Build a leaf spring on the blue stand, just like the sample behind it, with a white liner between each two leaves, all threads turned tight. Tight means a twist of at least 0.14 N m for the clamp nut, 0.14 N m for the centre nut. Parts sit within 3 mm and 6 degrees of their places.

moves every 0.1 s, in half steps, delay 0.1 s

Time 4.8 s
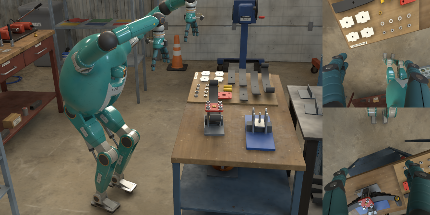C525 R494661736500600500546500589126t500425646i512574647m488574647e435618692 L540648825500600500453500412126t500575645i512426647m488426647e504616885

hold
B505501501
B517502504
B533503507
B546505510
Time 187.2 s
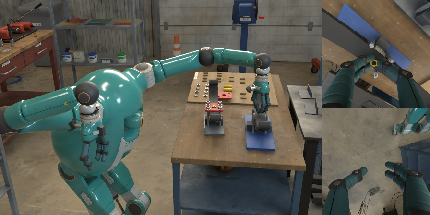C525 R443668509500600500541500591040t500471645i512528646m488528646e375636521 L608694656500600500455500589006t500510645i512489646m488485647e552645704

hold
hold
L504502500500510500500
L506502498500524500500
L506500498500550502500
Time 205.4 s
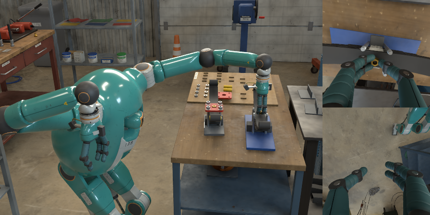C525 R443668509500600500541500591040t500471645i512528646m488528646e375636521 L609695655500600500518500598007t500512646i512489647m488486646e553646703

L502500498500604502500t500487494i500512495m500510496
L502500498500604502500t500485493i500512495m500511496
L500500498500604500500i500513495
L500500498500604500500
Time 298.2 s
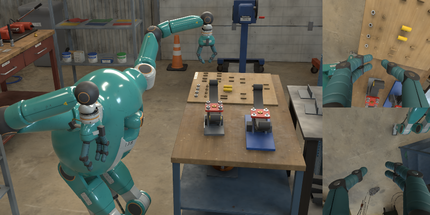C525 R443668509500600500541500591040t500471645i512528646m488528646e375636521 L557670769500600500600500506017t500519644i512484645m488484645e487629759

L464576592502480500500i500496501e474516510
L470590576502480500500e482524512
L478598556502482500500
L486596538502484498500
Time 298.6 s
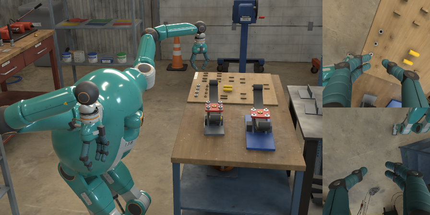C525 R443668509500600500541500591040t500471645i512528646m488528646e375636521 L550688787500600499598501520025t500522646i512480647m488480647e481632761

L492582520502486498500
L494566510502488500500
L498548504
L500532502e502512504
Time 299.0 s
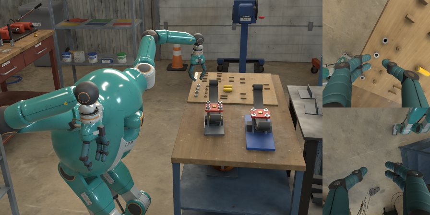C525 R443668509500600500541500591040t500471645i512528646m488528646e375636521 L548705791500600500595500530025t500522646i512480647m488480647e481634762

L500514500
L500504500
hold
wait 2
L502518496500494500500
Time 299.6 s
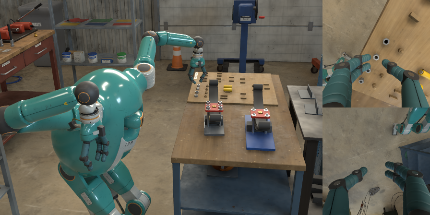C525 R443668509500600500541500591040t500471645i512528646m488528646e375636521 L549708792500600500595500530025t500522646i512480647m488480647e482636762

L506536494500490500500
L506540494500492500500
L502536498
L500528500
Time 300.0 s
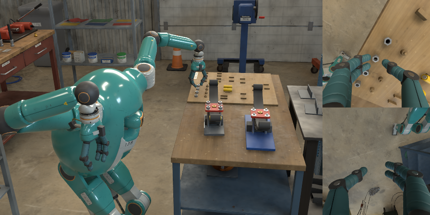C525 R443668509500600500541500591040t500471645i512528646m488528646e375636521 L550714791500600500594500535025t500522646i512480647m488480647e483636762

L500518500
L500510500
hold
hold
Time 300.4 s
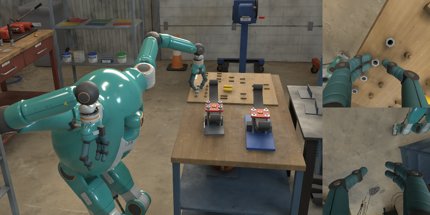C525 R443668509500600500541500591040t500471645i512528646m488528646e375636521 L550719790500600500594500535025t500522646i512480647m488480647e485637763

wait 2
Lt500495500i500505500m500505500
hold
L500500500t500495500i500505500m500505500
Lt500495500i500505500m500506500
Lt500495500i500505500m500505500
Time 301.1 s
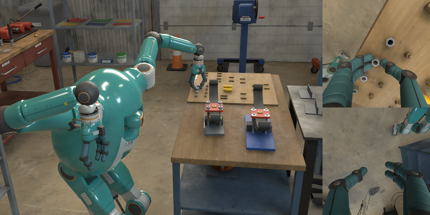C525 R443668509500600500541500591040t500471645i512528646m488528646e375636521 L549719790500600500594500535016t500517646i512484647m488483647e485637763

Lt500495500i500505500m500506500
Lt500500499i500502500m500503500
Lt500495498i500504498m500504498
Lt500490496i500507497m500508497
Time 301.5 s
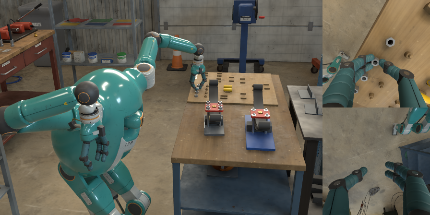C525 R443668509500600500541500591040t500471645i512528646m488528646e375636521 L549718790500600500594500535010t500514646i512488647m488486648e484637763

Lt500486494i500509495m500510495
Li500509496
Li500509496m500510496
Li500509497
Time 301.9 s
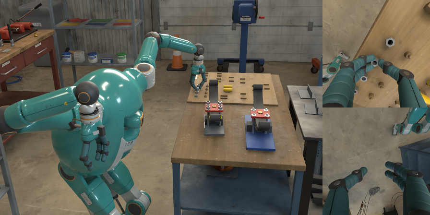C525 R443668509500600500541500591040t500471645i512528646m488528646e375636521 L550719791500600500594500535006t500512645i512490646m488488646e485637763

hold
hold
L500474500500498500500
L502442496500494500500e486492498
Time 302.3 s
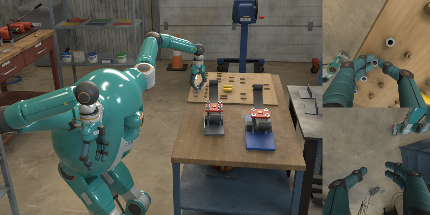C525 R443668509500600500541500591040t500471645i512528646m488528646e375636521 L550719790500600500594500535005t500511645i512490646m488488646e485637763

L504414490500482500500e484486496
L510396482498472500500e490480494
L516388466498466500500
L524392450500466500500
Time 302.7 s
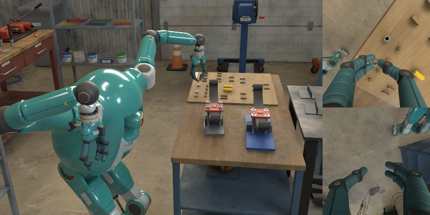C525 R443668509500600500541500591040t500471645i512528646m488528646e375636521 L550701789500600500589500546006t500511645i512490646m488488646e482634762

L532400432500464500500
L540412416498464500500e526484490
L546428406498464500500e536492492
L550442400498464500500
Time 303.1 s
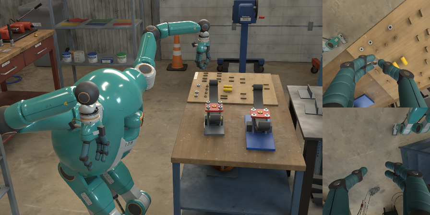C525 R443668509500600500541500591040t500471645i512528646m488528646e375636521 L557679775500600500573500568006t500511645i512490646m488488646e484628759

L552454392498464500500
L553464386498464500500
L553476384498464500500
L553484386498464500500
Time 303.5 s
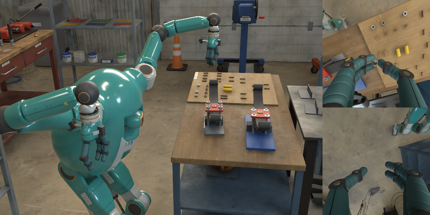C525 R443668509500600500541500591040t500471645i512528646m488528646e375636521 L567668752500600500552500585006t500511645i512490646m488488646e495627756

L553490386500464502500
L553496384500464502500
L555502384498464500500
L555506382498464498500e598546446
